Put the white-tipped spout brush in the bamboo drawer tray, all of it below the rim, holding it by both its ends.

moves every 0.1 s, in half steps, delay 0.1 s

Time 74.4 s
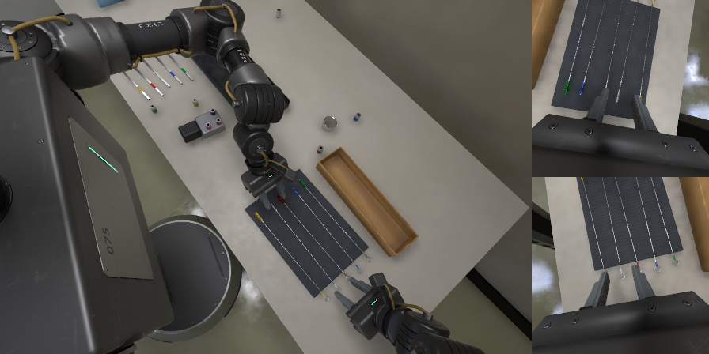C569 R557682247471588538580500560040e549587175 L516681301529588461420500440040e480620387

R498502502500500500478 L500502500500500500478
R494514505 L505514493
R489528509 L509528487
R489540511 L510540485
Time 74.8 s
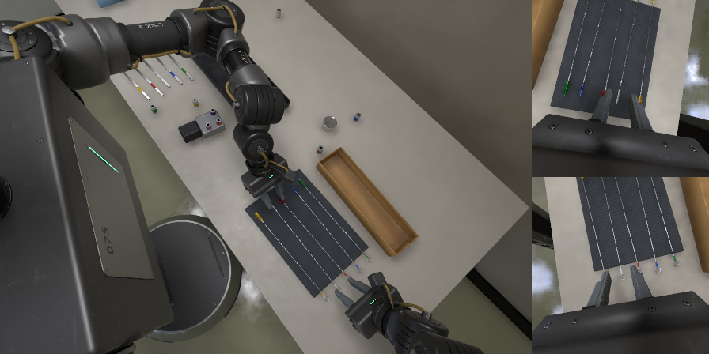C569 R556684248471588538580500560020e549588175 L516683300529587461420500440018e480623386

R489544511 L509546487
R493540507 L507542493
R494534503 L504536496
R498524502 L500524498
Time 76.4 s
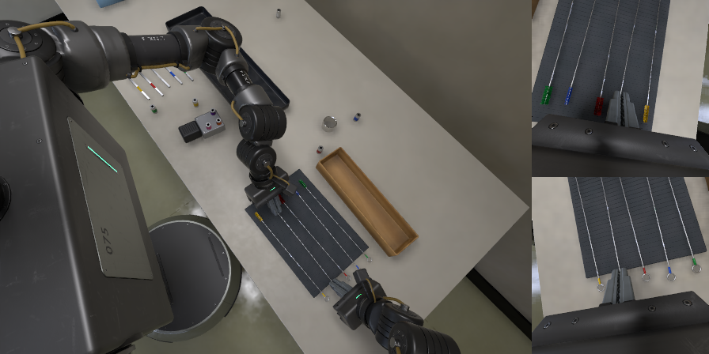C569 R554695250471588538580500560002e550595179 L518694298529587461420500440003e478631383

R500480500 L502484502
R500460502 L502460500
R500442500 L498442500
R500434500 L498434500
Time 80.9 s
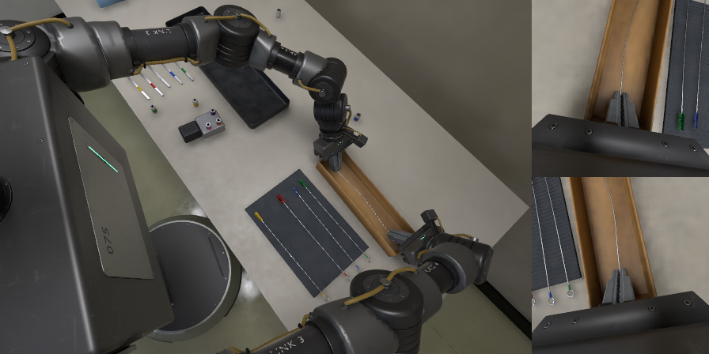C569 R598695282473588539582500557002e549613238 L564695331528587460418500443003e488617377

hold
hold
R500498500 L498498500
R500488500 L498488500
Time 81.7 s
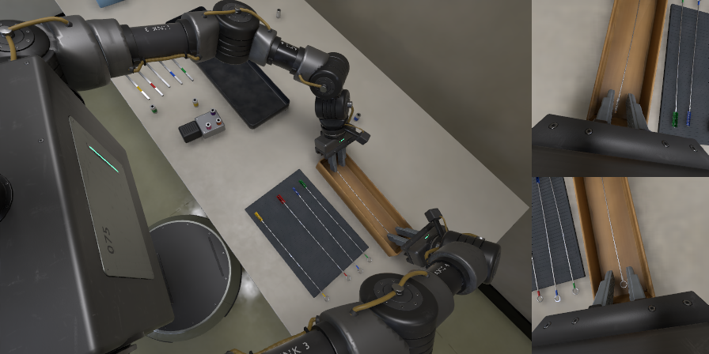C569 R599687282473588539582500557022e552602235 L564687331528587460418500443022e488612380

R507408489 L491408513
R510418485 L488418517
R510438481 L488440517
R507466485 L491466511
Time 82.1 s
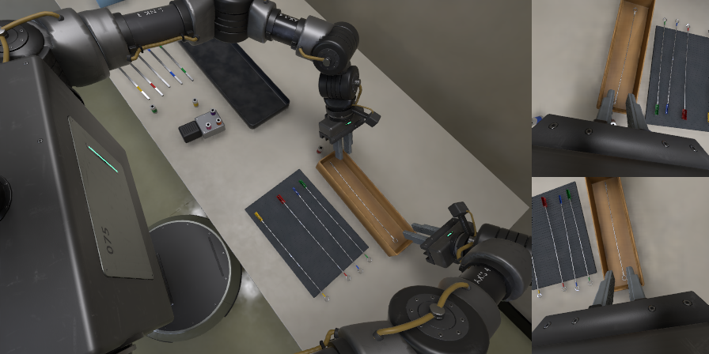C569 R600670280473588539582500557022e554590231 L562669334529587460418501443022e486603385

R503486494
L500500500
hold
hold
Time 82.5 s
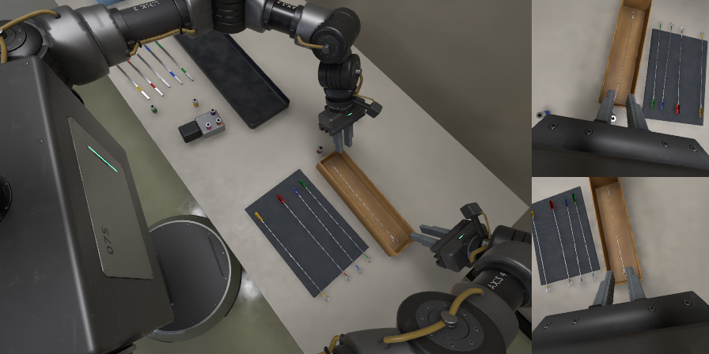C569 R601666278473588539582500557022e554589231 L562667335528587460418500443022e486602386

R500500500
hold
hold
hold
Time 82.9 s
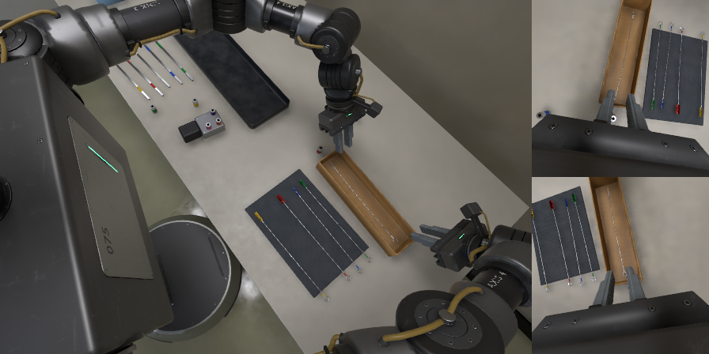C569 R601667278472588539582500557022e554589231 L562667335528587460418500443022e486602386

hold
hold
hold
hold
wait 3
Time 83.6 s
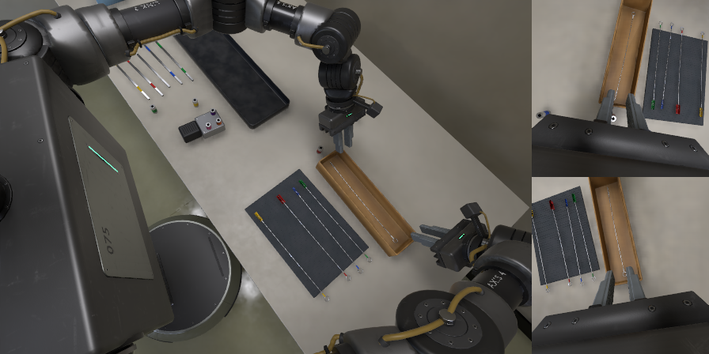C569 R601667278473588539582500557022e554589231 L562667335528587460418500443022e486602386

hold
hold
hold
hold
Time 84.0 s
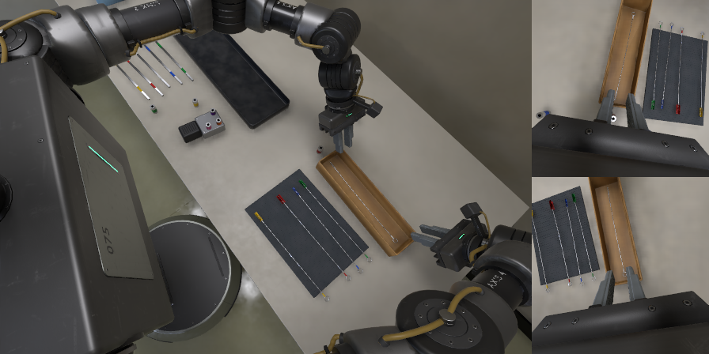C569 R601667278473588539582500557022e554589231 L562667335528587460418500443022e486602386

done
